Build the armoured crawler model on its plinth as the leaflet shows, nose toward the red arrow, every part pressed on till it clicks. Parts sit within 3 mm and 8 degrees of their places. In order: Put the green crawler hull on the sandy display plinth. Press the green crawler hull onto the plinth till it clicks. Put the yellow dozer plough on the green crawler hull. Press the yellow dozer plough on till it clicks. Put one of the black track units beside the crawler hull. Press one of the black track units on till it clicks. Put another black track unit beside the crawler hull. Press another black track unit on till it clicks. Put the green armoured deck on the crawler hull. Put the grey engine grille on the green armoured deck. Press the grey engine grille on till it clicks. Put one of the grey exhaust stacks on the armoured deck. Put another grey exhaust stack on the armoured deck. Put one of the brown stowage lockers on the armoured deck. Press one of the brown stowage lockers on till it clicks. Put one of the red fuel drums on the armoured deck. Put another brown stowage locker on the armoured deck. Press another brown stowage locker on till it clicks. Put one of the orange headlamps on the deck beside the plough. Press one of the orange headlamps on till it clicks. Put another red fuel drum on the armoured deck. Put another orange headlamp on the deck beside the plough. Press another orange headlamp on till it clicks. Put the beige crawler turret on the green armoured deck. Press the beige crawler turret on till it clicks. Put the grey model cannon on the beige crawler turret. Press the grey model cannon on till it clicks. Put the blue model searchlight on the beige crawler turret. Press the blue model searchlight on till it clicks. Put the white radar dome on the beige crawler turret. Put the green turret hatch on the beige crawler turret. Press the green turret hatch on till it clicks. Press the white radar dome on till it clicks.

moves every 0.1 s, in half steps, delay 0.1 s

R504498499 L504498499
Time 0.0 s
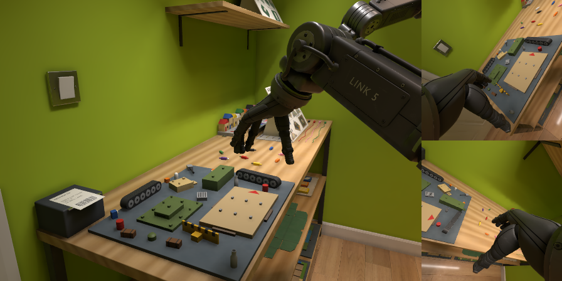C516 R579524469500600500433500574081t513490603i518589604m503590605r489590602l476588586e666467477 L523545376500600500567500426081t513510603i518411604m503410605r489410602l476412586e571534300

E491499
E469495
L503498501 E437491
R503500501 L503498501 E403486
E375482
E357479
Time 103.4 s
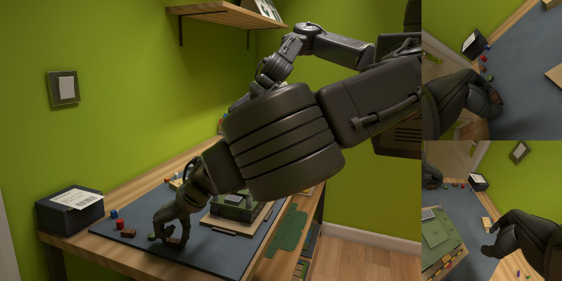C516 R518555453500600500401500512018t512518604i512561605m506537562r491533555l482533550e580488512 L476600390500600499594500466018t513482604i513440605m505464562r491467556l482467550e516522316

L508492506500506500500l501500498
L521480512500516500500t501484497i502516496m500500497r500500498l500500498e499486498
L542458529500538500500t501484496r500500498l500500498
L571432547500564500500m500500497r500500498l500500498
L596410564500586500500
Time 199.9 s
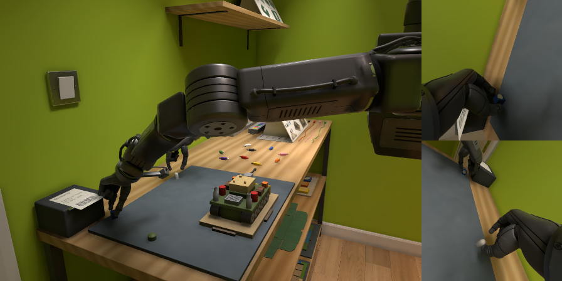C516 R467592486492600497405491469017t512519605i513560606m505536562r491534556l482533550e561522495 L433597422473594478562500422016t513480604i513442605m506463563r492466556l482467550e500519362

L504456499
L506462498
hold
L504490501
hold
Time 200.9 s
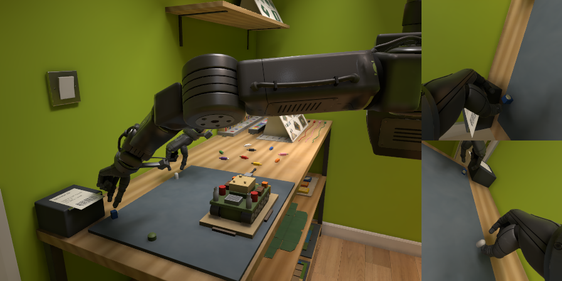C516 R467592486492600497405491469017t512519605i513560606m505536562r491534556l482533550e561521495 L433591422473594478562500422016t513480604i513442605m506463563r492466556l482467550e500515359

L503464497
L503472497
hold
hold
hold
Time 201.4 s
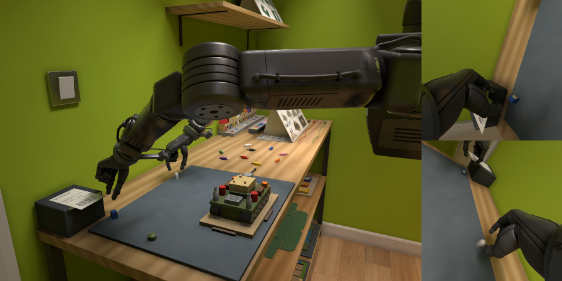C516 R467592486492600497405491469017t512519605i513560606m505536562r491534556l482533550e561521495 L433585422473594479562500422016t513480604i513442605m506463563r492466556l482467550e500511358

hold
L504516501499500498500
L504536501
L504556501
L502564499
L504558501
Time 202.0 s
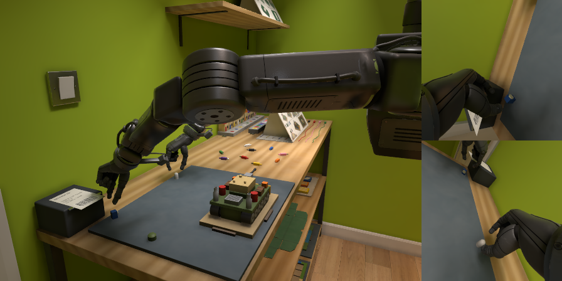C516 R467592486492600497405491469017t512519605i513560606m505536562r491534556l482533550e561521495 L433589422474594478562499422016t513480604i513442605m506463563r492466556l482467550e500514359

L504544501
L504526499
hold
hold
hold
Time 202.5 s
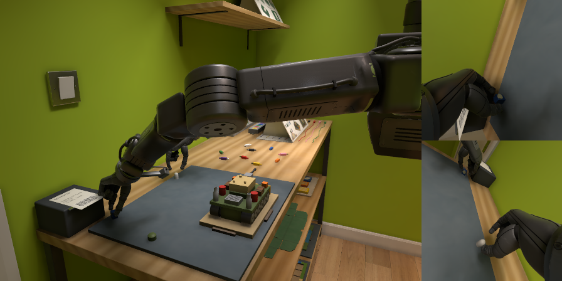C516 R467592486492600497405491469017t512519605i513560606m505536562r491534556l482533550e561521495 L433597422473594478562500422016t513480604i513442605m506463563r492466556l482467550e500519362

L503494497
L504480499500500500500e499482498
L504466499
L504454499
L506462498
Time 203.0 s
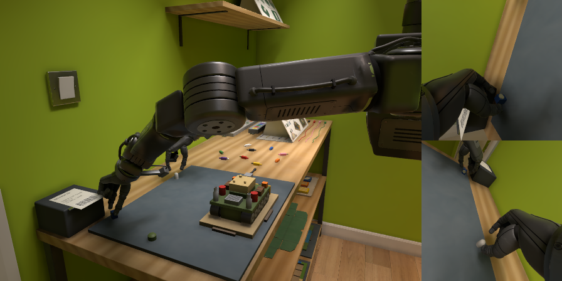C516 R466593486492600497405491469017t512519605i513560606m505536562r491534556l482533550e561522495 L433595422473594478562500422016t513480604i513442605m506463563r492466556l482467550e500517361

hold
hold
hold
hold
hold
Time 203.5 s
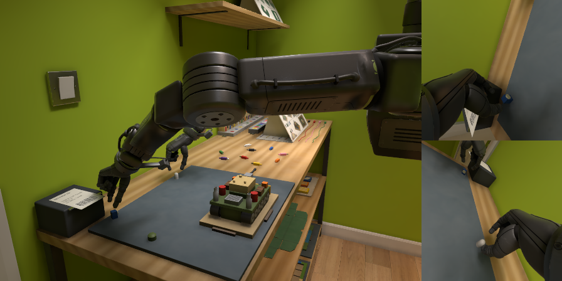C516 R467592486492600497405491469017t512519605i513560606m505536562r491534556l482533550e561522495 L433591422473594478562500422016t513480604i513442605m506463563r492466556l482467550e500515360

L504486499
L504476499
L504466499
L504466499
L503474497
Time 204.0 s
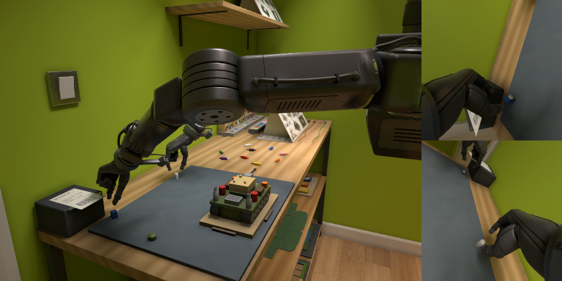C516 R467592486492600497405491469017t512519605i513560606m505536562r491534556l482533550e561521495 L433588422473594478562500421016t513480604i513442605m506463563r492466556l482467550e500513359

hold
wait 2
L504498501
hold
L504500501502500499500
L504502501
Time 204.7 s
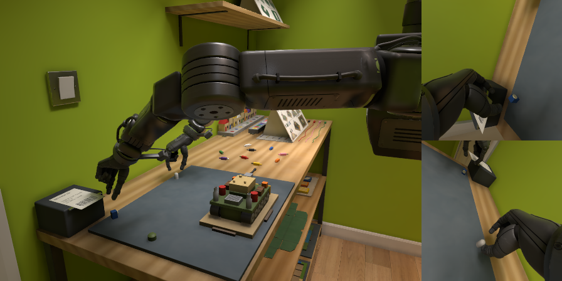C516 R467592486492600497405491469017t512519605i513560606m505536562r491534556l482533550e561522495 L433585421473594478562500422016t513480604i513442605m506463563r492466556l482467550e500511358

L504512501
L504524501
L504542501
L504556499
L504560499
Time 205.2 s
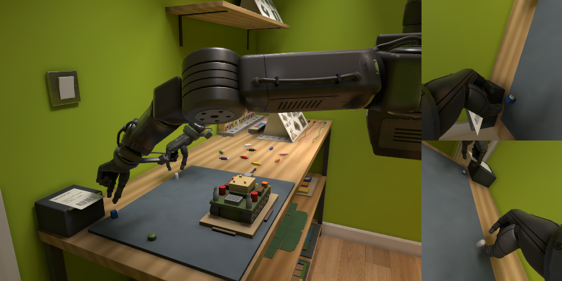C516 R467592486492600497405491469017t512519605i513560606m505536562r491534556l482533550e561521495 L433589422473594479562500422016t513480604i513442605m506463563r492466556l482467550e500514359

L504550499500500500500e501532525
L504534499
hold
hold
hold
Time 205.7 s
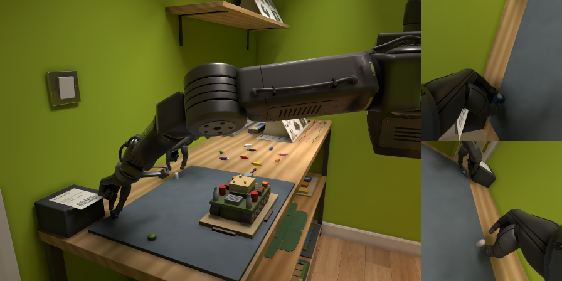C516 R467592486492600497405491469017t512519605i513560606m505536562r491534556l482533550e561521495 L433597422473594479562501421016t513480604i513442605m506463563r492466556l482468550e500519361

hold
L503494497
L504480499500500500500
L504466499
L504456499
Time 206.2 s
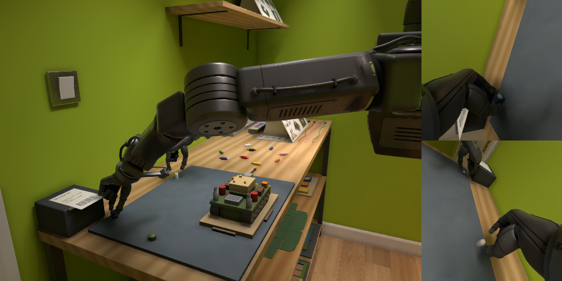C516 R467593486492600497405491469017t512519605i513560606m505536562r491534556l482533550e560522495 L433597422473594479562500421016t513480604i513442605m506463563r492466556l482467550e500518361

L506462498
hold
hold
hold
hold
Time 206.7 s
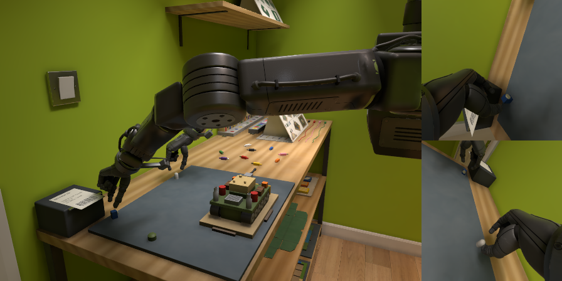C516 R467592486492600497405491469017t512519605i513560606m505536562r491534556l482533550e561521495 L433591422472594479562501421016t513480604i513442605m506463563r492466556l482467550e500515359

hold
L504486499
L504476499
L502466499499500498500
L502466499
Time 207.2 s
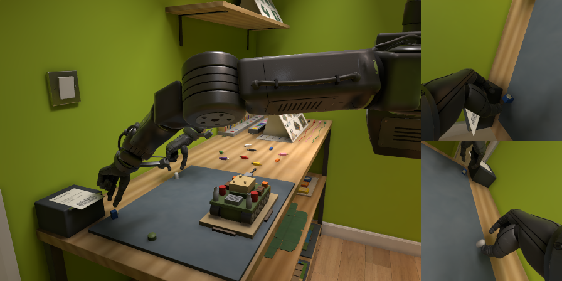C516 R467592486492600497405491469017t512519605i513560606m505536562r491534556l482533550e561521495 L433589422472594479562501421016t513480604i513442605m506463563r492466556l482467550e500514358

L502474499
hold
L504492501
hold
hold
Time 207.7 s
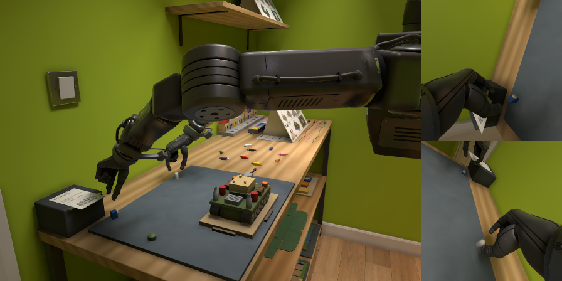C516 R467592486492600497405491469017t512519605i513560606m505536562r491534556l482533550e561521495 L433585421473594479562500421016t513480604i513442605m506463563r492466556l482467550e500512358

hold
L504502499
L504506499
L504518499e498508515
L504532501
L504550501
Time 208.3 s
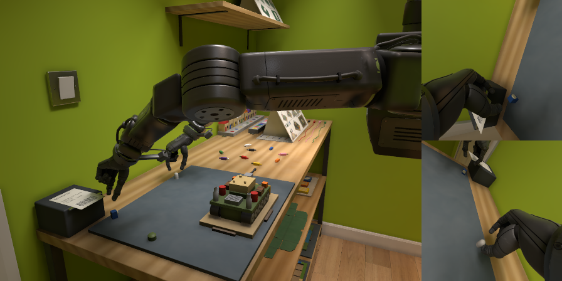C516 R467592486492600497405491469017t512519605i513560606m505536562r491534556l482533550e561521495 L433586421473594479562500421016t513480604i513442605m506463563r492466556l482467550e500512358

L504562499
L504558499
L504544499
L504526499
hold
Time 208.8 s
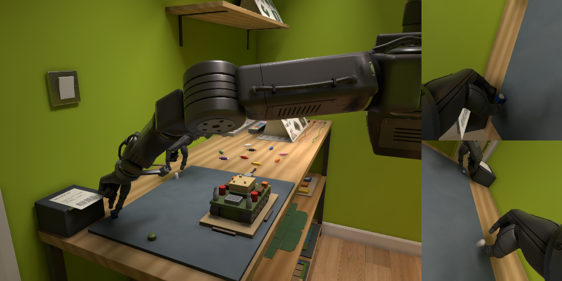C516 R467592486492600497405491469017t512519605i513560606m505536562r491534556l482533550e561521495 L433597422473594479562500421016t513480604i513442605m506463563r492466556l482467550e500518361

hold
hold
L503494497
L504480499500500500500
L504466499
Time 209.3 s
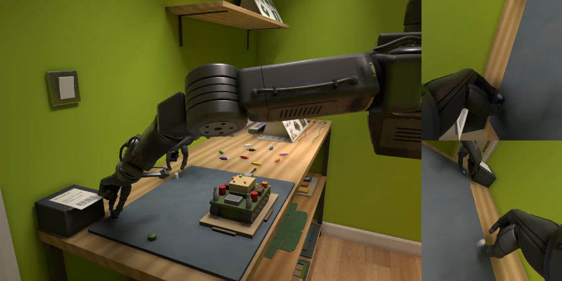C516 R467592486492600497405491469017t512519605i513560606m505536562r491534556l482533550e561522495 L433597422472594479562500421016t513480604i513442605m506463563r492466556l482467550e500519362

L504456499
L506462498
hold
hold
hold
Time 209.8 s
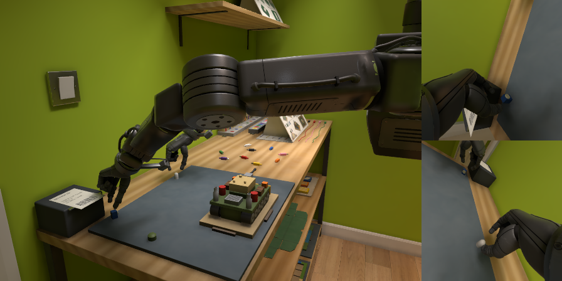C516 R467592486492600497405491469017t512519605i513560606m505536562r491534556l482533550e561521495 L433591422472594479562501421016t513480604i513442605m506463563r492466556l482467550e500515359

hold
hold
L504486501
L504476499e499482504
L502466499e499480503
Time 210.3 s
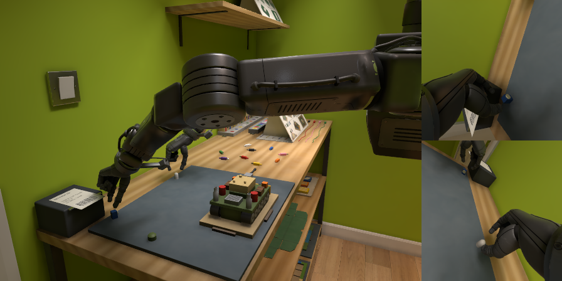C516 R467592486492600497405491469017t512519605i513560606m505536562r491534556l482533550e561521495 L433591422473594479562500421016t513480604i513442605m506463563r492466556l482467550e500515359

L502464499499500498500
L502474499
hold
hold
hold
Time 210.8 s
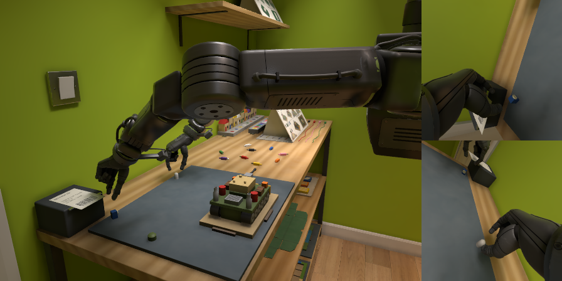C516 R467592486492600497405491469017t512519605i513560606m505536562r491534556l482533550e561521495 L433585422473594479562500421016t513480604i513442605m506463563r492466556l482467550e500511358

hold
L504516499
L504536501501498502500
L504556501
L504564501
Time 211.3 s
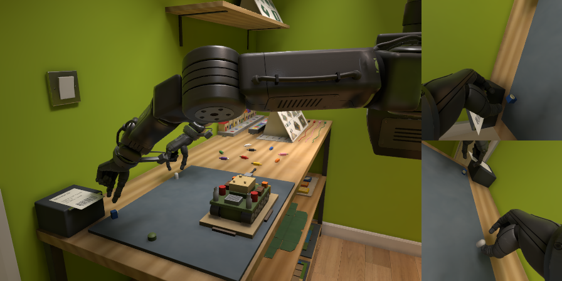C516 R467592486492600497405491469017t512519605i513560606m505536562r491534556l482533550e561521495 L433588422473594479562500422016t513480604i513442605m506463563r492466556l482467550e500512359

L504558499500500500500
L504544499
L504526499
hold
hold
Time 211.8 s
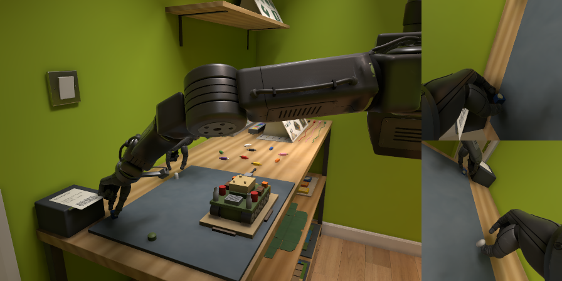C516 R467592486492600497405491469017t512519605i513560606m505536562r491534556l482533550e561521495 L433597422473594479562500422016t513480604i513442605m506463563r492466556l482467550e500519361

hold
L503494497500500500500
L503480497
L504464499e498474494
L504454499
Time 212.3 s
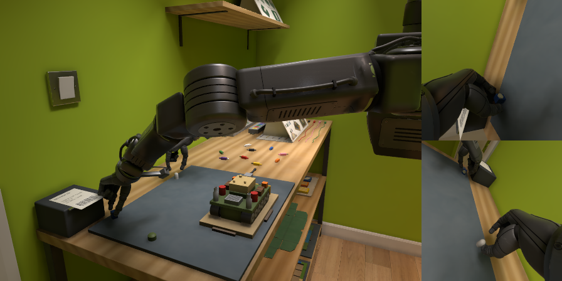C516 R467593486492600497405491469017t512519605i513560606m505536562r491534556l482533550e561522495 L433596422472594478562500422016t513480604i513442605m506463563r492466556l482467550e500519361

L506462500
hold
hold
hold
hold
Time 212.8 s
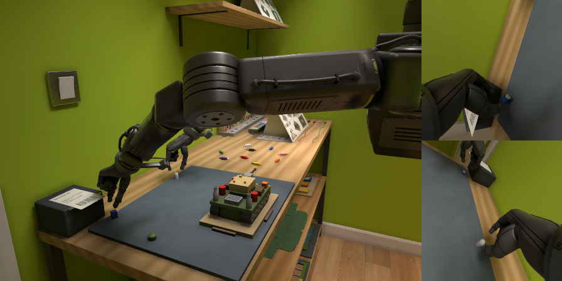C516 R467592486492600497405491469017t512519605i513560606m505536562r491534556l482533550e561521495 L433591422472594479562500422016t513480604i513442605m506463563r492466556l482467550e500515360

hold
L504486499
L504476499
L504466499
L504466499499502498500
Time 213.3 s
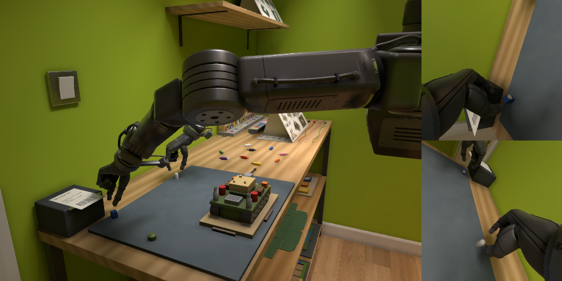C516 R467592486492600497405491469017t512519605i513560606m505536562r491534556l482533550e561521495 L433589422472594479562500422016t513480604i513442605m506463563r492466556l482467550e500514359

L504474499
hold
hold
hold
hold
L504516499
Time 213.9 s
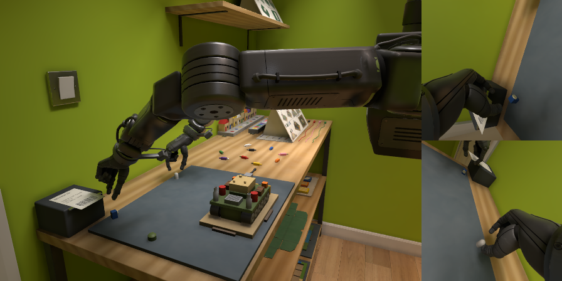C516 R467592486492600497405491469017t512519605i513560606m505536562r491534556l482533550e561521495 L433585422473594479562500421016t513480604i513442605m506463563r492466556l482467550e500511358

L502534499500498500500
L502556499
L502564499
L504558501
L504544501e503528522
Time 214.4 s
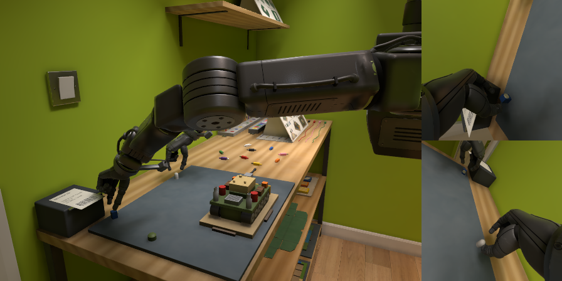C516 R467592486492600497405491469017t512519605i513560606m505536562r491534556l482533550e561521495 L433594422474594478562499422016t513480604i513442605m506463563r492466556l482467550e500516360

L504526499
L504512499
hold
L503510497
hold
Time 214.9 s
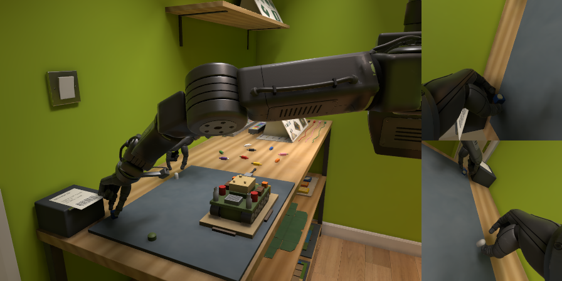C516 R467592486492600497405491469017t512519605i513560606m505536562r491534556l482533550e561522495 L433597422472594478562500422016t513481604i513442605m506463563r492466556l482467550e500519362

hold
L503494497
L504480499500500500500l501499501
L504466499
L504456499
L506462498
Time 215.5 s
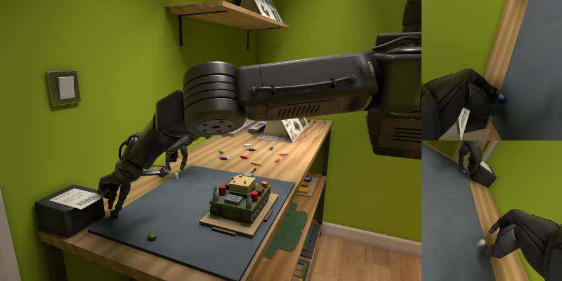C516 R466593486492600497405491469017t512519605i513560606m505536562r491534556l482533550e561522495 L433595422472594478562500422016t513481604i513442605m506463563r492466556l482467550e500517361

hold
hold
hold
hold
hold
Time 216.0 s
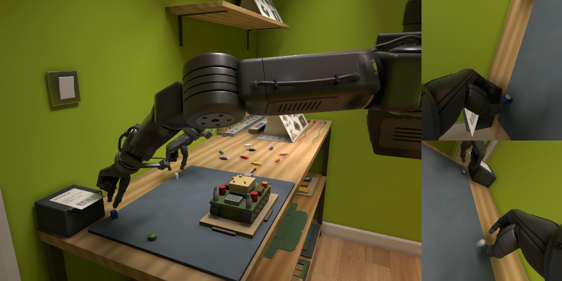C516 R467592486492600497405491469017t512519605i513560606m505536562r491534556l482533550e561521495 L433591422472594478562500422016t513480604i513442605m506463563r492466556l482467550e500515360

L504486499
L504476499
L504466499499502498500
L504464499
L504474499
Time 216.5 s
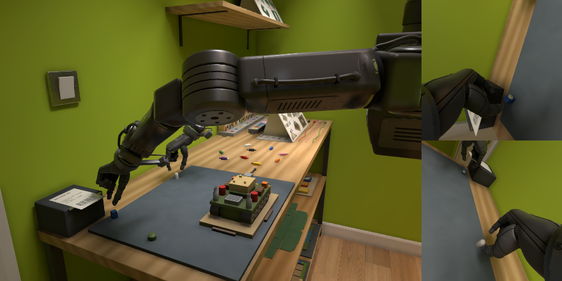C516 R467592486492600497405491469017t512519605i513560606m505536562r491534556l482533550e561521495 L433588422472594478562500421016t513481604i513442605m506463563r492466556l482467550e500513359

L504484499
hold
hold
hold
L504516501502498499500e498508515
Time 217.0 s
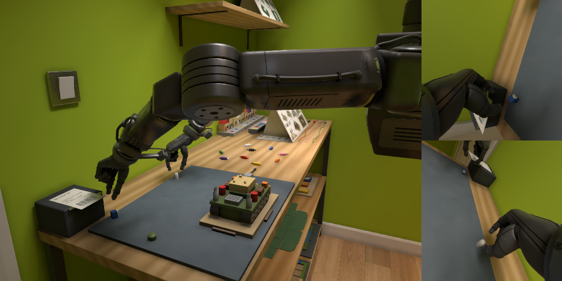C516 R467592486492600497405491469017t512519605i513560606m505536562r491534556l482533550e561521495 L433585421473594478561499421016t513480604i513442605m506463563r492466556l482467550e500512358

L504536501
L504556501
L502566499
L504560501
L504544501
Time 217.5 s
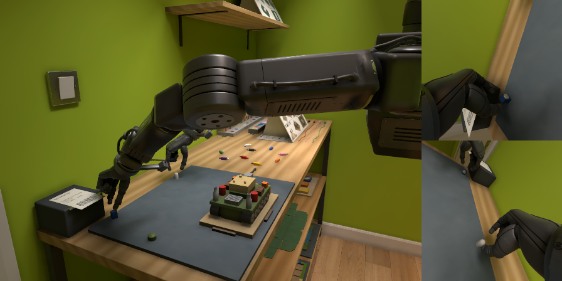C516 R467592486492600497405491469017t512519605i513560606m505536562r491534556l482533550e561521495 L433594422474594479562500422016t513480604i513441605m506463563r492466556l482467550e500515360

L504526499
hold
L503510497500500500500l500501500
L503510497l501501500
hold
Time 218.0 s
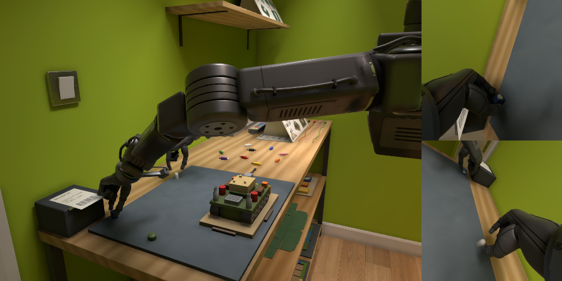C516 R467592486492600497405491469017t512519605i513560606m505536562r491534556l482533550e561522495 L433597422473594479562500422016t513480604i513442605m506463563r492466556l481467550e500519362

hold
hold
L503494497l501500501
L504480499500500500500
L504466499
L504456499l501500500
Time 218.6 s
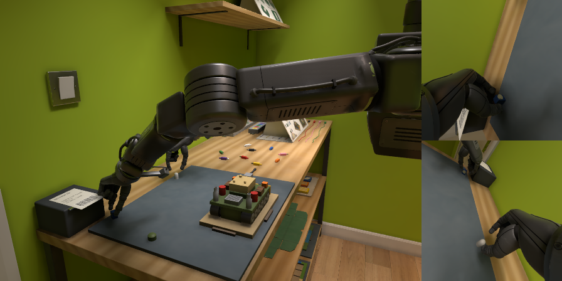C516 R467593486492600497405491469017t512519605i513560606m505536562r491534556l482533550e561522495 L433597422473594479562500422016t513481604i513442605m506463563r492466556l482467550e500519362

L504462499
hold
hold
hold
hold
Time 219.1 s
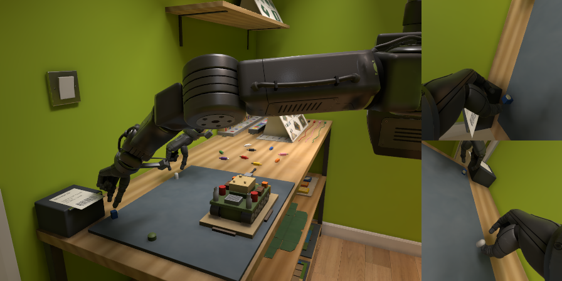C516 R467592486492600497405491469017t512519605i513560606m505536562r491534556l482533550e561521495 L433591422472594479562501421016t513480604i513441605m506463563r492466556l483467550e500515360

L504486499e499492504
L506476498e499484503
L506466498499500498500
L506464498
hold
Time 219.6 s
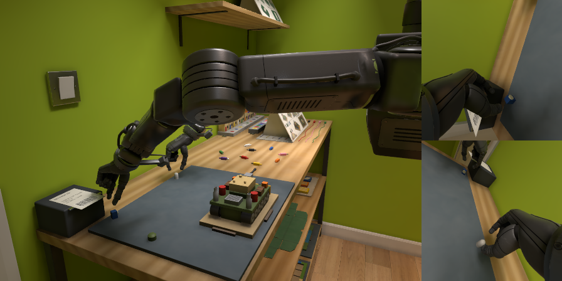C516 R467592486492600497405491469017t512519605i513560606m505536562r491534556l482533550e561521495 L433588422473594479562501422016t513481604i513442605m506463563r492466556l483467550e500513359

L504484499
hold
hold
L504498499
hold
L504508499
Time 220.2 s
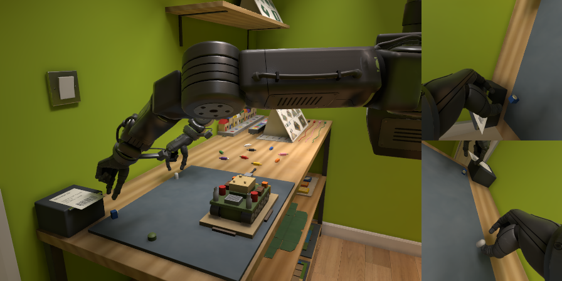C516 R467592486492600497405491469017t512519605i513560606m505536562r491534556l482533550e561521495 L433585422473594479562500422016t513480604i513442605m506463563r492466556l483467550e500511358

L504526501
L504546501
L502562499
L502562499
L504552499
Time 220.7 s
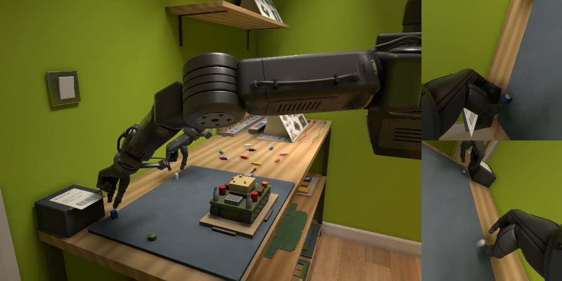C516 R467592486492600497405491469017t512519605i513560606m505536562r491534556l482533550e561521495 L433593422473594479562500422016t513480604i513441605m506463563r492466556l483467550e500515360

L504534501
hold
hold
hold
hold
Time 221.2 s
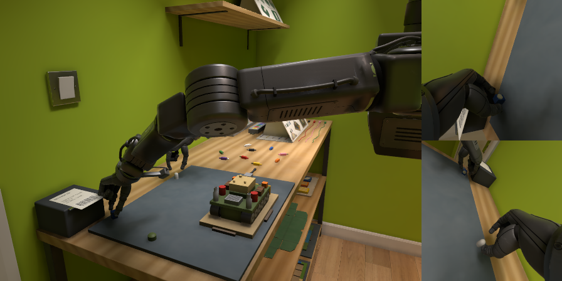C516 R467592486492600497405491469017t512519605i513560606m505536562r491534556l482533550e561522495 L433597422472594479562500421016t513481604i513441605m506463563r492466556l482468550e500519362

L503496497
L504480499500500500500e499482498
L504466499l501499501
L504454499
L506462498
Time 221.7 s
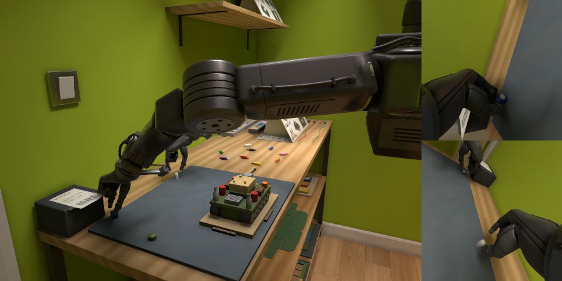C516 R466593486492600497405491469017t512519605i513560606m505536562r491534556l482533550e561522495 L433595422472594478562500421016t513481604i513441605m506463563r492466556l483467550e500517361

hold
hold
Ll500500499
hold
hold
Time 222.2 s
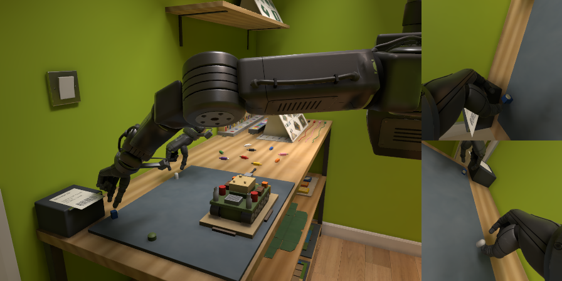C516 R467592486492600497405491469017t512519605i513560606m505536562r491534556l482533550e561521495 L433591422472594479562500421016t513480604i513441605m506463563r492466556l483467550e500514360

L504486501
L504476499
L504466499499500498500
L504466499
L504474499
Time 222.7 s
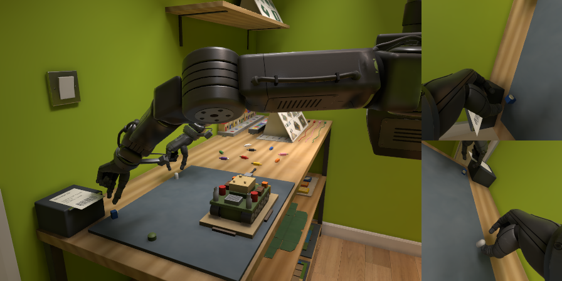C516 R467592486492600497405491469017t512519605i513560606m505536562r491534556l482533550e561521495 L433587422473594479562500421016t513481604i513442605m506463563r492466556l482467550e500513359

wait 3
L504498499
hold
L504508499
L504524499
L504546501
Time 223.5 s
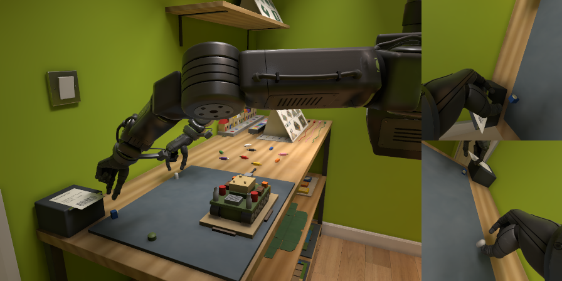C516 R467592486492600497405491469017t512519605i513560606m505536562r491534556l482533550e561521495 L433585422473594478562500421016t513481604i513441605m506463563r492466556l482467550e500511358

L503560501
L503562501
L502552499503500501500e503532522
L504534499
hold
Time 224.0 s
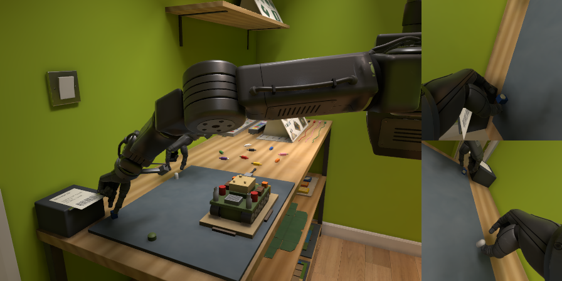C516 R467592486492600497405491469017t512519605i513560606m505536562r491534556l482533550e561521495 L433596422473594479562500421016t513480604i513441605m506463563r492466555l482467550e500518361

hold
Ll500501501
L503510497l501501501
L503510497499500498500
hold
